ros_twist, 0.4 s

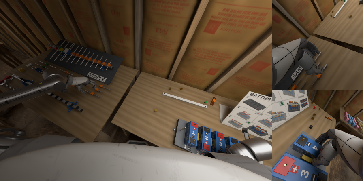R 184 -587 96, 9 9 -99, -35 -93 -12, 62, tips 12 13 134, 26 90 136, 7 91 135, -11 43 67. L 489 400 192, 0 0 -100, -73 69 0, 55, tips 13 -16 134, 26 -86 135, 7 -86 135, -11 -43 71. Base. Head 5 55. Camera 123 7 760, 57 5 -82, 9 -100 0

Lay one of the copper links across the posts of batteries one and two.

right_twist: {linear: {x: 0.001, y: -0.002, z: 0.091}, angular: {x: 0.00, y: 0.00, z: 0.00}}
right_gripper: {position: 0.055}
right_thumb: {thumb_x: 0.000, thumb_y: 0.000, thumb_z: 0.000}
right_index: {index_x: 0.001, index_y: -0.007, index_z: 0.001}
right_middle: {middle_x: -0.001, middle_y: -0.009, middle_z: 0.001}
right_ring: {ring_x: 0.000, ring_y: 0.001, ring_z: 0.005}
left_twist: {linear: {x: 0.000, y: 0.000, z: 0.000}, angular: {x: 0.00, y: 0.00, z: 0.00}}
left_gripper: {position: 0.055}
left_thumb: {thumb_x: 0.000, thumb_y: 0.000, thumb_z: 0.000}
left_index: {index_x: 0.000, index_y: 0.000, index_z: 0.000}
left_middle: {middle_x: 0.000, middle_y: 0.000, middle_z: 0.000}
left_ring: {ring_x: 0.000, ring_y: 0.000, ring_z: 0.000}
cmd_vel: {linear: {x: 0.000, y: 0.000}, angular: {z: 0.000}}
head: {pan: 0.00, tilt: 0.00}
